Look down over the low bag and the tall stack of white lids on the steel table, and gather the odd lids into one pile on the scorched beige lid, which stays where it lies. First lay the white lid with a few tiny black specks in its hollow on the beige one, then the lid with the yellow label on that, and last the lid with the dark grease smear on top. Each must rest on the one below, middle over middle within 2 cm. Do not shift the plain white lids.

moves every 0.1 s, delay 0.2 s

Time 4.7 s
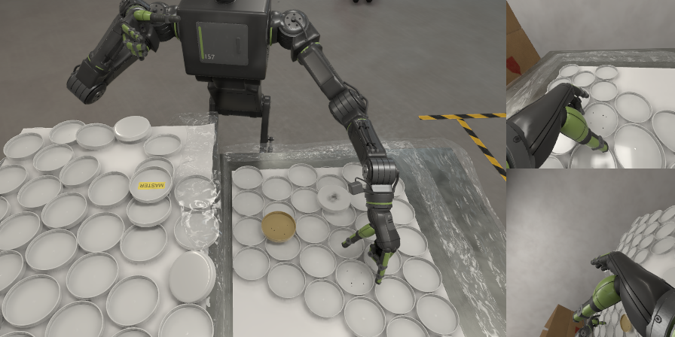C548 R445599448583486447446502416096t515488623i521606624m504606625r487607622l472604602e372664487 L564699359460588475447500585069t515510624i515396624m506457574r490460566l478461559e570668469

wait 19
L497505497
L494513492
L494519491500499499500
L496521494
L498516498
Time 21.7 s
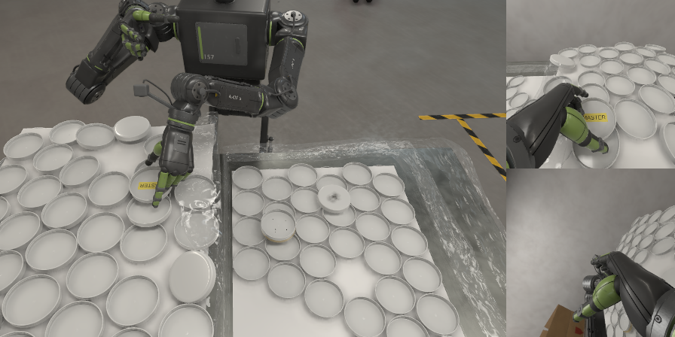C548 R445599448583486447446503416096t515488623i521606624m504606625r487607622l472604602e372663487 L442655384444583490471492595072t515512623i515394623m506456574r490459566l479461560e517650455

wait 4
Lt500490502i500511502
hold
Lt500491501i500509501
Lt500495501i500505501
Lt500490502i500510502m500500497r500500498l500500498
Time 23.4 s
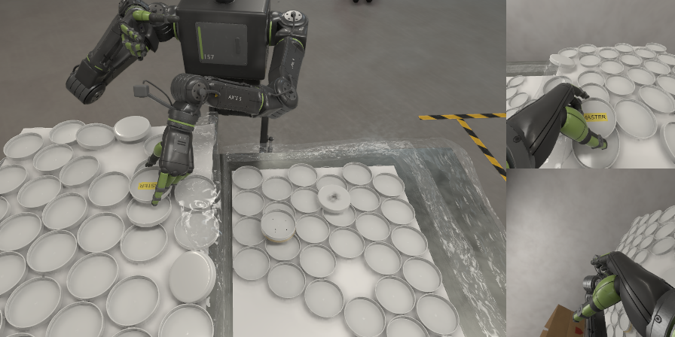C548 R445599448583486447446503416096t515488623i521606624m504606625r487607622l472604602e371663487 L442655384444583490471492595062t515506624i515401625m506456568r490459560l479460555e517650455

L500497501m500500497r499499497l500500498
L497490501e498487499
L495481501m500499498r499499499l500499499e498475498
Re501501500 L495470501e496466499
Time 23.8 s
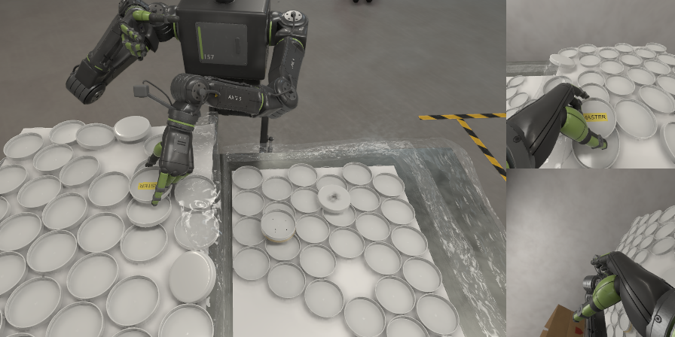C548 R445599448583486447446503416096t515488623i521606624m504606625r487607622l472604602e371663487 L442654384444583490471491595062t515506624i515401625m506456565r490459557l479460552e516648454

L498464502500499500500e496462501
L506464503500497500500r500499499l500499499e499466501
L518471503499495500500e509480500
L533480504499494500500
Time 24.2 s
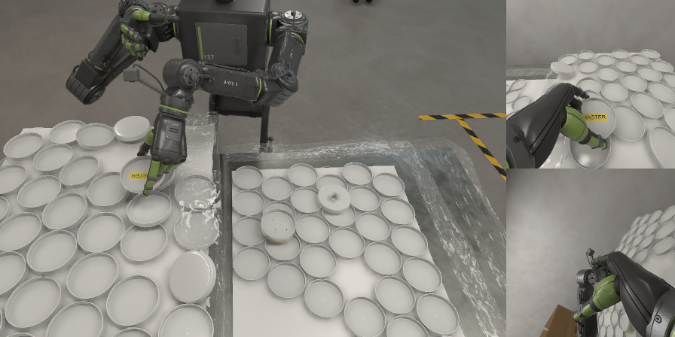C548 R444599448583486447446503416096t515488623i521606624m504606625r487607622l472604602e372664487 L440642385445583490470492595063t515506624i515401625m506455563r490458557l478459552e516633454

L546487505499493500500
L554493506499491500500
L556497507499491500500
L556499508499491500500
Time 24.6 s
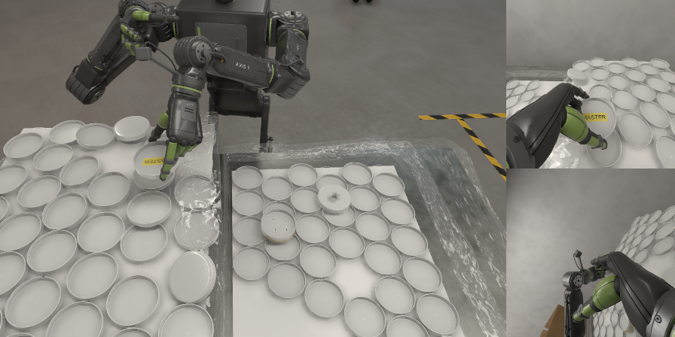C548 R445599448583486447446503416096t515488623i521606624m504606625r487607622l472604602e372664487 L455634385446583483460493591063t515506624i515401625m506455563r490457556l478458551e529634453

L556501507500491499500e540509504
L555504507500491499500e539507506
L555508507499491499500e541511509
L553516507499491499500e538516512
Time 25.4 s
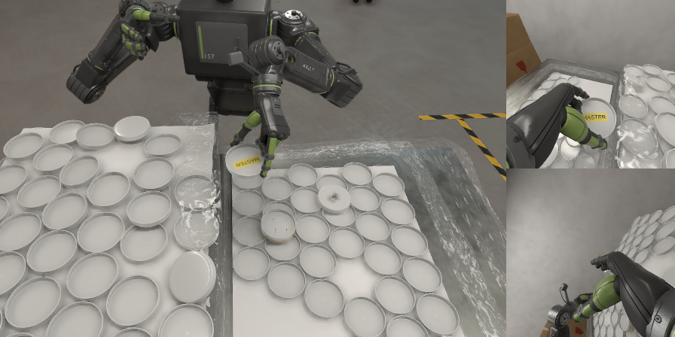C548 R445599448583486447446502416096t515488623i521606624m504606625r487607622l472604602e372664487 L501643389455582466436497577063t515506624i515401625m506455563r490457556l478458551e564646460

L518551504499491499500
L513553503499491499500e511525512
L511554503499491499500
L509553503499492500500
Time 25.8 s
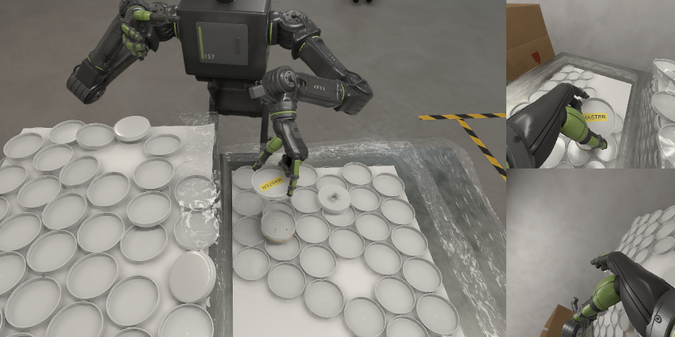C548 R445599448583486447446502416096t515488623i521606624m504606625r487607622l472604602e372664487 L512664390461582458426499567063t515506624i515401625m506455563r490457556l478458551e572658466

L508550502499493500500
L506543502500496499500
L504535502500498499500
L502525501500499500500
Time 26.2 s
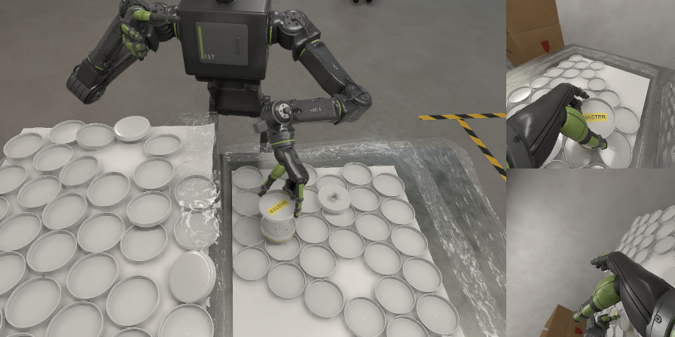C548 R445599448583486447446503416096t515488623i521606624m504606625r487607622l472604602e372664487 L516687390466582453419500559063t515506624i515401625m506455563r490457556l478458551e573668471

L500515501
L499507501
hold
L500500501
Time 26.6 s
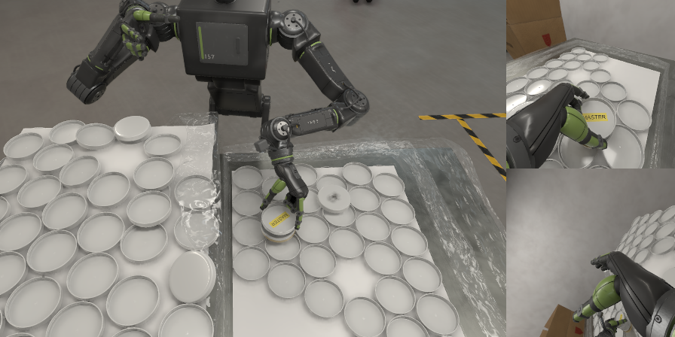C548 R445599448583486447446502416096t515488623i521606624m504606625r487607622l472604602e372664487 L517697390467582453418500558063t515506624i515401625m506455563r490457556l478458551e573672473

hold
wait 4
L498498501
hold
hold
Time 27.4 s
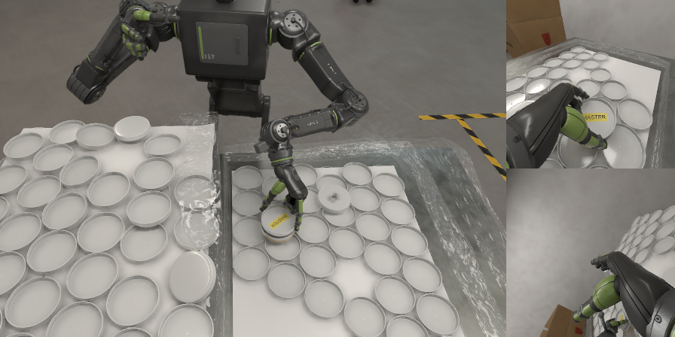C548 R445599448583486447446502416096t515488623i521606624m504606625r487607622l472604602e372664487 L516697390467582453418500558063t515506624i515401625m506455563r490457556l478458551e573672473

hold
L500502502
L500505503
L500505503
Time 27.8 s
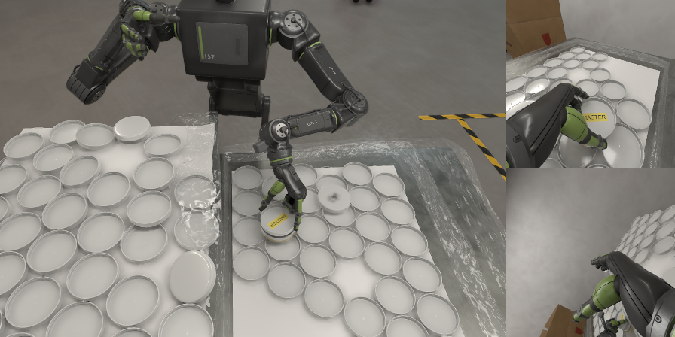C548 R445599448583486447446503416096t515488623i521606624m504606625r487607622l472604602e372664487 L516698390467582453418500558063t515506624i515401625m506455563r490457556l478458551e573672473

L500503502
L500502501
L500501501
L500500501
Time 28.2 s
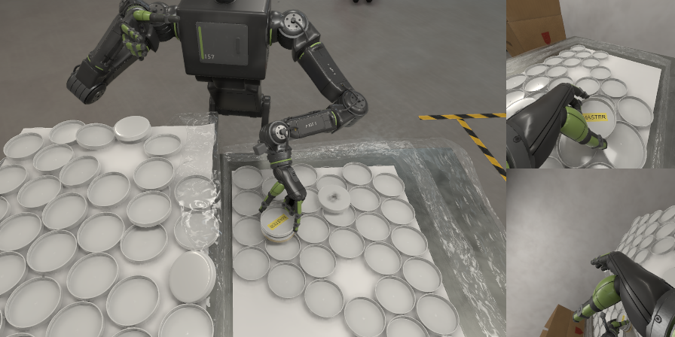C548 R445599448583486447446502416096t515488623i521606624m504606625r487607622l472604602e372664487 L516700391467582453418500558063t515506624i515401625m506455563r490457556l478458551e573673473

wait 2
Lt500493501i501507501
Lt501500500i500501500
Lt500502500i500498500
Lt500504499i500496499
Lt500504499i500494499m500501503r500501502l500501501
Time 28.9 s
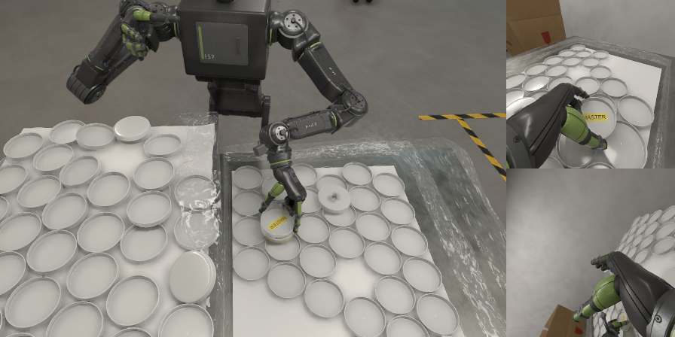C548 R445599448583486447446502416096t515488623i521606624m504606625r487607622l472604602e372664487 L516700391467582453418500558065t515508624i515400625m506455563r490457556l478458551e573673473

Lm500500506r500503503l501503503
Lm500501507r500502506l500501504
Lm500500506r500501504l500501503
Lm500500505r500500503l500499504
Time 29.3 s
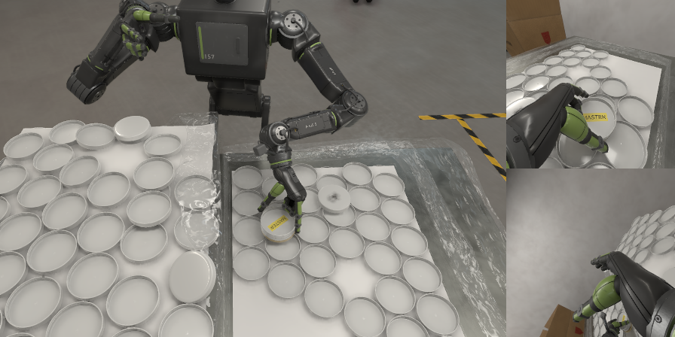C548 R445599448583486447446502416096t515488623i521606624m504606625r487607622l472604602e372664487 L516700391467582453418500558072t515512623i515394623m506456568r490460558l478460553e573673473

Lm500500503r500500502
Lm500500502r500500502
Lr500500502l501500501
Lr500500502
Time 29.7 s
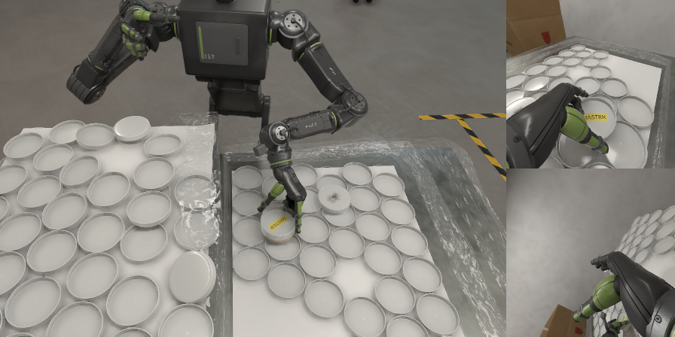C548 R445599448583486447446502416096t515488623i521606624m504606625r487607622l472604602e372664487 L516700391467582453418500558072t515512623i515394623m506456574r490460563l478460558e573673473

Lr500500502l500501501
Lr500500502
Ll500501501
hold
Ll501500501
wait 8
L500498501
L500491501
L502483502
L509478507
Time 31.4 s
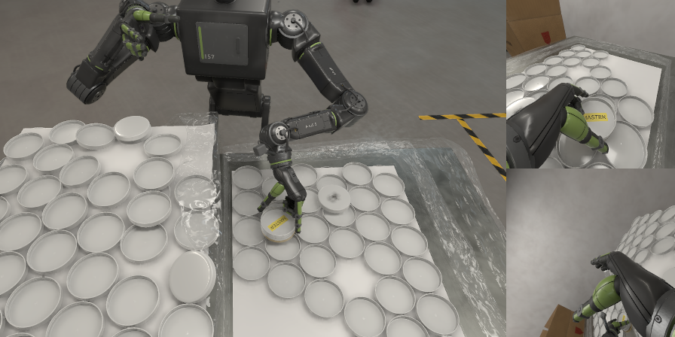C548 R445599448583486447446502416096t515488623i521606624m504606625r487607622l472604602e372664487 L516700391467582453418500558072t515512623i515394623m506456574r490460566l479461560e573673473

L518477513501499499500
L530481519501499499500
L540487525502498499500e533486523
L546493528503498499500e537484530
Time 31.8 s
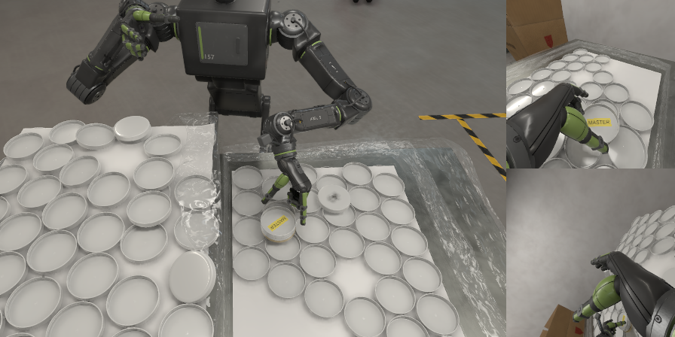C548 R445599448583486447446503416096t515488623i521606624m504606625r487607622l472604602e372664487 L522691394468582453418500557072t515512623i515394623m506456574r490460566l479461560e579669476

L547497529503498498500e536484534
L545501529502498498500e533483537
L543503527502498498500
L537508523502499499500
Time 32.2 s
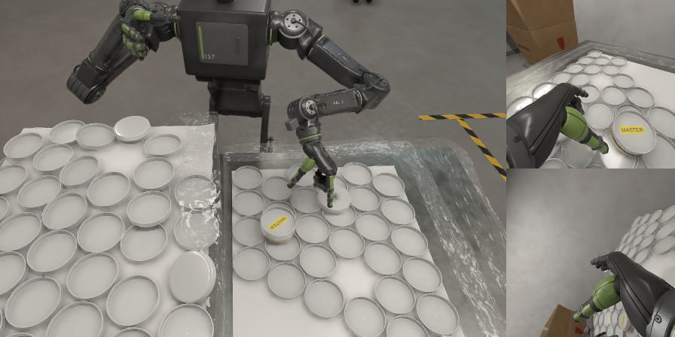C548 R445599448583486447446502416096t515488623i521606624m504606625r487607622l472604602e372664487 L542689406471585455416500554072t515512623i515394623m506456574r490460566l479461560e595662491

L528513518502499499500
L517514512
L507512506
L501508502
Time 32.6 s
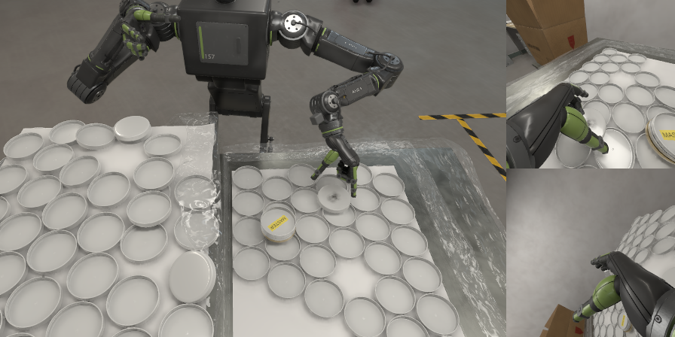C548 R445599448583486447446502416096t515488623i521606624m504606625r487607622l472604602e372664487 L557694414473586457415500553072t515512623i515394623m506456574r490460566l479461560e603656503

L499503501
L499500501
hold
hold
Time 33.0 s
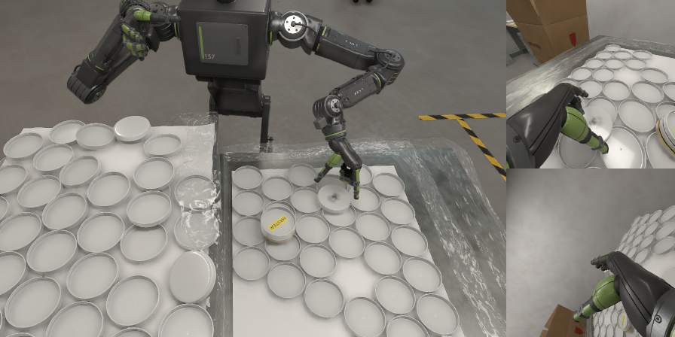C548 R445599448583486447446503416096t515488623i521606624m504606625r487607622l472604602e372664487 L558697415473586457415500553072t515512623i515394623m506456574r490460566l479461560e603656504

hold
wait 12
L500507501
L501515501
L501518502
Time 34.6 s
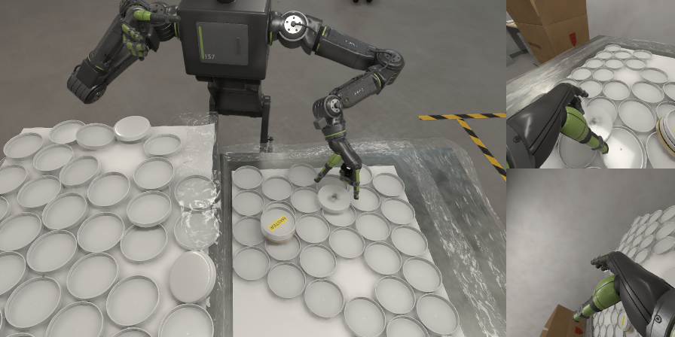C548 R445599448583486447446502416096t515488623i521606624m504606625r487607622l472604602e372664487 L558698415473586457415500553072t515512623i515394623m506456574r490460566l479461560e603656504

L500517502
L500514502
L499509501
L499505501
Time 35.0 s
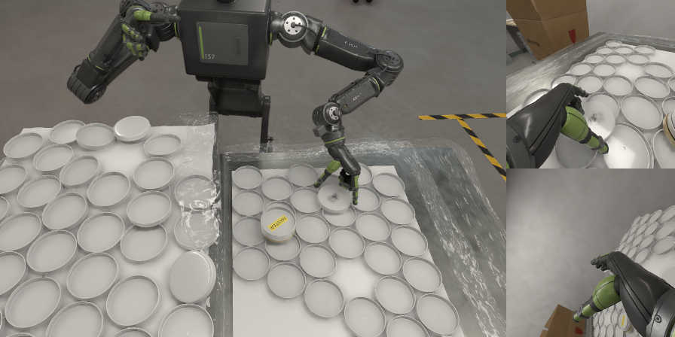C548 R445599448583486447446502416096t515488623i521606624m504606625r487607622l472604602e372664487 L558706415473586457415500553072t515512623i515394623m506456574r490460566l479461560e603659505

L500502501
L500500501
hold
hold
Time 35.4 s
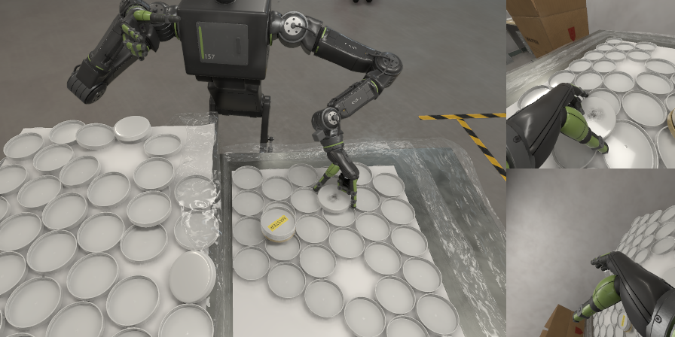C548 R445599448583486447446502416096t515488623i521606624m504606625r487607622l472604602e372664487 L558708415473586457415500553072t515512623i515394623m506456574r490460566l479461560e603659505

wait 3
Lt500494501i500511502
Lt500489501
Lt500492501i500509501
Lt500495501i500504501
Lt500492503i500510503m500500498r500500498l500500498
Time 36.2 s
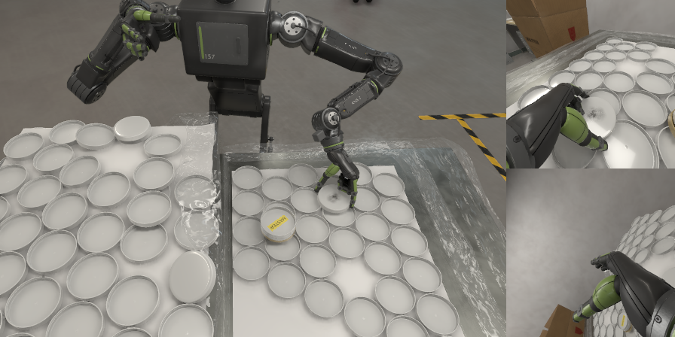C548 R445599448583486447446502416096t515488623i521606624m504606625r487607622l472604602e372664487 L558708415473586457415500553064t515507623i515400624m506456574r490460566l479461560e603659505

Lt500486503i500515503m500500497r500500497
Lm500500497r500500497l501500497
Li500513502m500500497r500500497
Lm500500497r500500497l501499498
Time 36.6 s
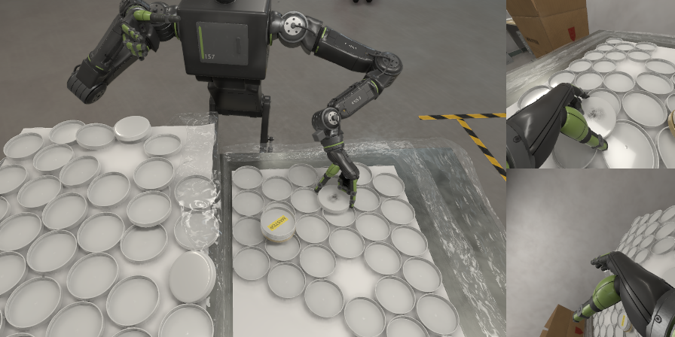C548 R445599448583486447446502416096t515488623i521606624m504606625r487607622l472604602e372664487 L558708415473586457415500553064t515508624i515401625m506456571r490460563l479461557e603659505

Lm500500497r500500497l500500498
hold
L499497501m500500497r500500497l500500498
L499490501
L499481501m500500497r500499497l500499498
L498472500
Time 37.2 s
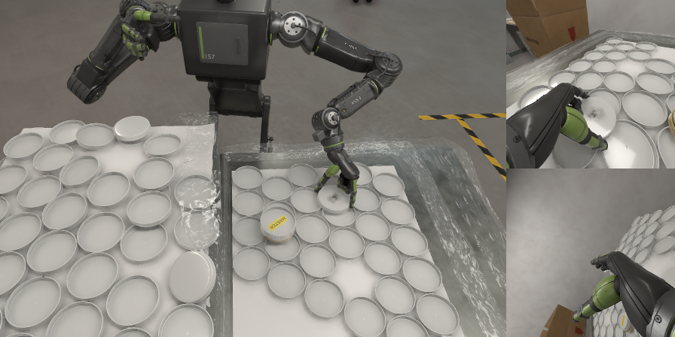C548 R445599448583486447446502416096t515488623i521606624m504606625r487607622l472604602e372664487 L558708415473586457415500553064t515507624i515401625m506456567r490460559l479460554e603659505

L494465498m500499498l500499498
L484463492
L473466486m500499498r500499499l500499499e484508469
L463475479e475513459
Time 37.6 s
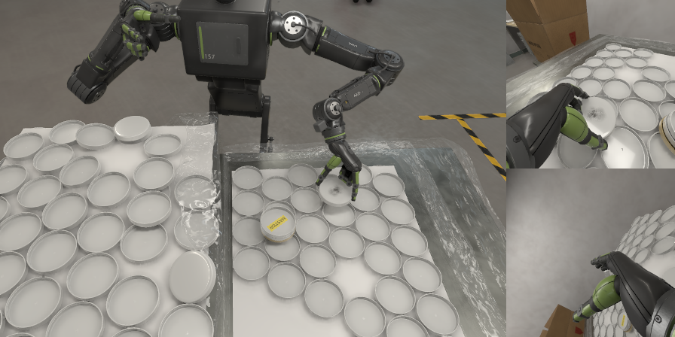C548 R445599448583486447446502416096t515488623i521606624m504606625r487607622l472604602e372664487 L557695414474586457415500552064t515507624i515401625m506456564r490459557l478459552e602658501

L457484475500499500500e467516454
L453492474r499498500e462515455
L453498474
L455501475
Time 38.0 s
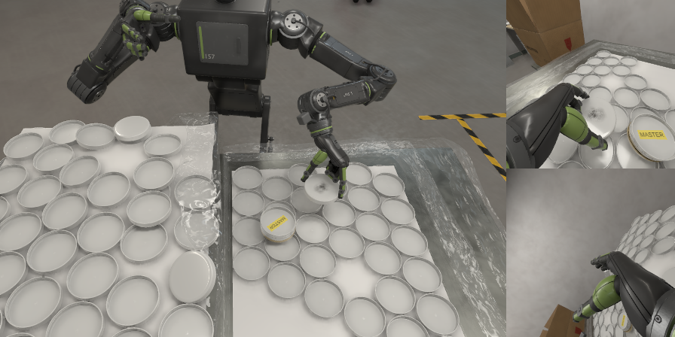C548 R445599448583486446446503416096t515488623i521606624m504606625r487607622l472604602e372664487 L541686405474586457415500552065t515508624i515401625m506455562r490458556l478458551e588664483

L458504477
L465508480
L474511485
L484512492
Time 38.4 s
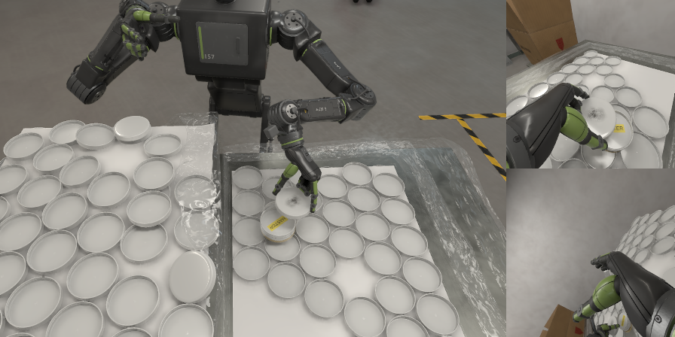C548 R445599448583486446446503416096t515488623i521606624m504606625r487607622l472604602e372664487 L521687394474586457415500552065t515508624i515401625m506455562r490457556l478458551e572668470

L493511497
L499507500e499500499
L500503501
hold
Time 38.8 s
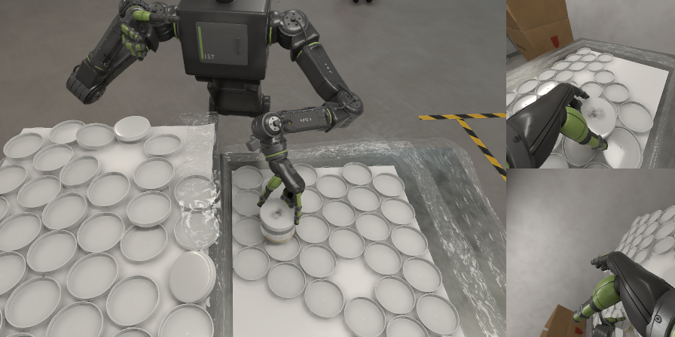C548 R445599448583486447446503416096t515488623i521606624m504606625r487607622l472604602e372664487 L515693390474586457414500552064t515507624i515401625m506455562r490457556l478458551e568669468

hold
hold
L500502501
L500506501
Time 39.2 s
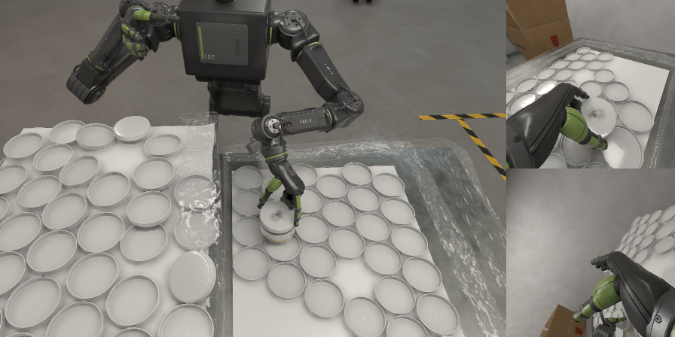C548 R445599448583486447446502416096t515488623i521606624m504606625r487607622l472604602e372664487 L515693390474586457415500552064t515507624i515401625m506455562r490457556l478458551e568669468

L500507501
L499505501
L499503501
L500501501
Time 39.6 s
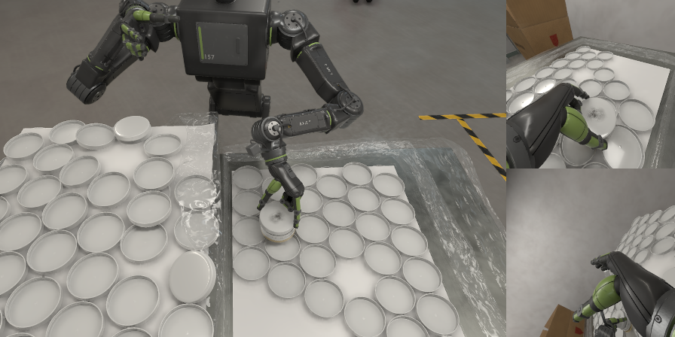C548 R445599448583486447446502416096t515488623i521606624m504606625r487607622l472604602e372664487 L515696390474586457415500552064t515507624i515401625m506455562r490457556l478458551e568671468

hold
hold
hold
Lt500490502i501510502
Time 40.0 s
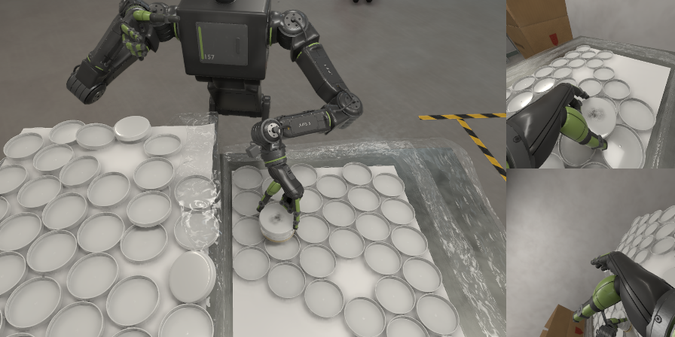C548 R445599448583486447446502416096t515488623i521606624m504606625r487607622l472604602e372664487 L515697390474586457415500552064t515507624i515401625m506455562r490457556l478458551e568671469

Lt500497501i500503501
Lt500501500i500499500
Lt500503499i499497499
Lt500504499i500496499
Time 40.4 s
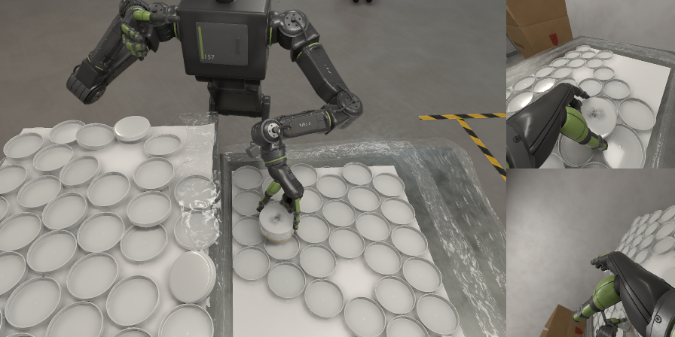C548 R445599448583486447446502416096t515488623i521606624m504606625r487607622l472604602e372664487 L515697390474586457415500552065t515508624i515400625m506455562r490457556l478458551e568671469

Lt500504499i500495499m500501505r500502503l501502504
Lt500502499m500502507r500501503l500501503
L500499502m500501508r500502506l501502505
Li500499500m500500506r500500504l500500503
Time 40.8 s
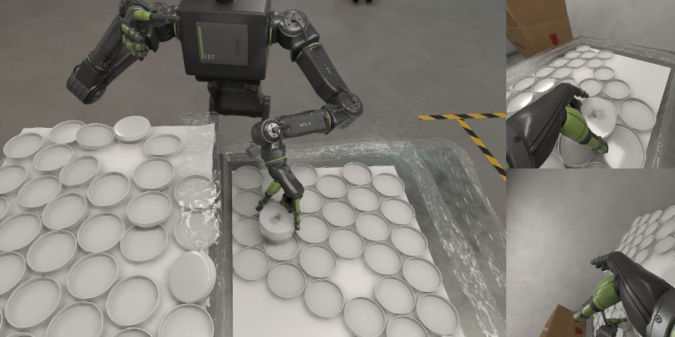C548 R445599448583486447446503416096t515488623i521606624m504606625r487607622l472604602e372664487 L515697390474586457415500552072t515513623i515395624m506456565r490458558l478460553e568671469

L500499501m500500505r500500504l500500503
Lr500500502l500500502
Lr500500502
Ll501500501
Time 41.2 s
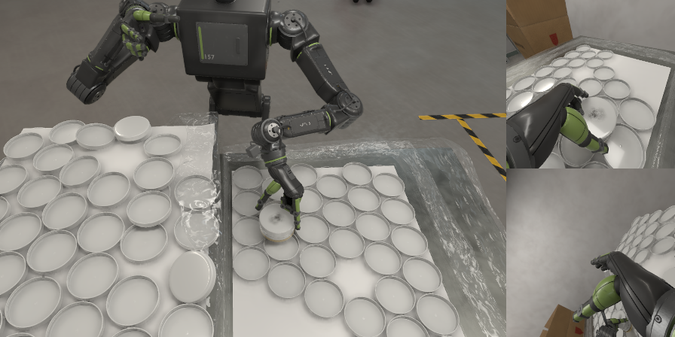C548 R445599448583486447446502416096t515488623i521606624m504606625r487607622l472604602e372664487 L515697390474586457415500552072t515512622i515394624m506457573r490459563l478460557e568671469

Lr500501501l501500501
Lr500501501
hold
Lr500500501l500500501
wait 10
L500492501
L500484502
L500476503
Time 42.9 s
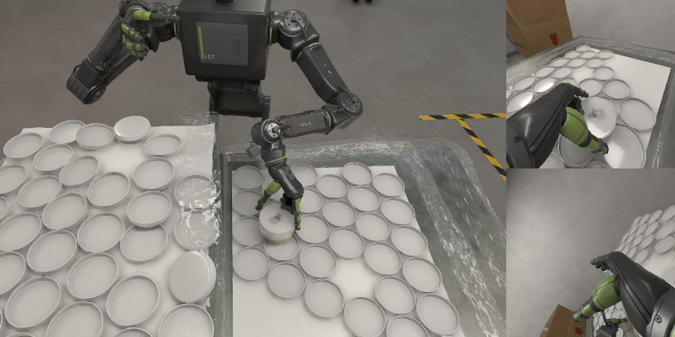C548 R445599448583486447446502416096t515488623i521606624m504606625r487607622l472604602e372664487 L515697390474586457415500552072t515512622i515394624m506457574r490460566l478461560e568670468

L501471506
L503467511
L505466516e508485499
L506469518
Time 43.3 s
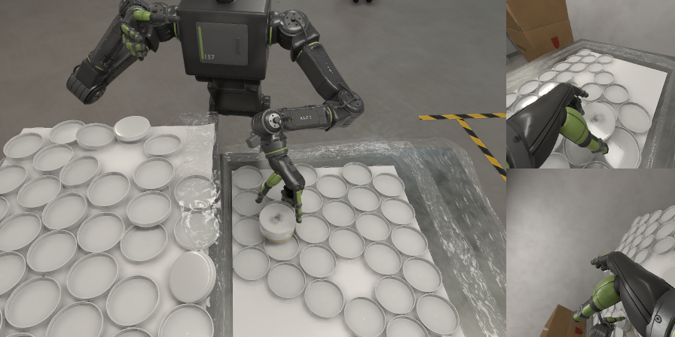C548 R445599448583486447446503416096t515488623i521606624m504606625r487607622l472604602e372664487 L515686392474586457415500552072t515512622i515394624m506457574r490460566l478461560e568667467

L505475518
L504481515
L503486511
L501492506
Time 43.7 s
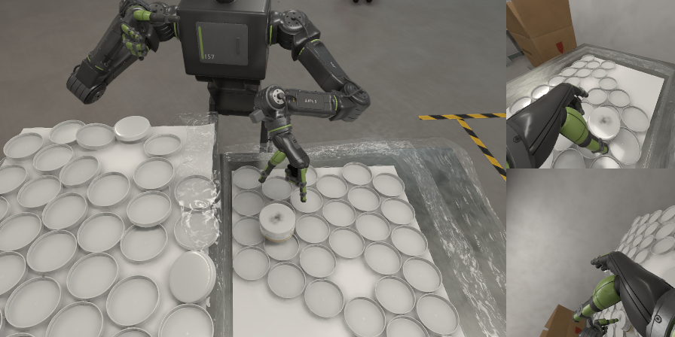C548 R445599448583486447446502416096t515488623i521606624m504606625r487607622l472604602e372664487 L518674399474586456415500552072t515512622i515394624m506457574r490460566l478461560e572662468

hold
L500499501
hold
hold
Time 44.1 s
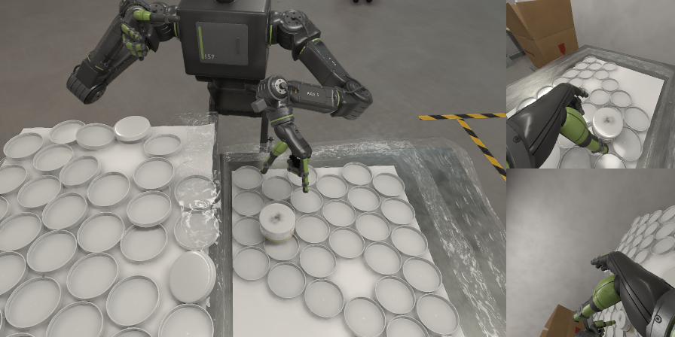C548 R445599448583486447446502416096t515488623i521606624m504606625r487607622l472604602e372664487 L518672401474586457415500552072t515512622i515394624m506457574r490460566l478461560e572661468

hold
hold
hold
hold
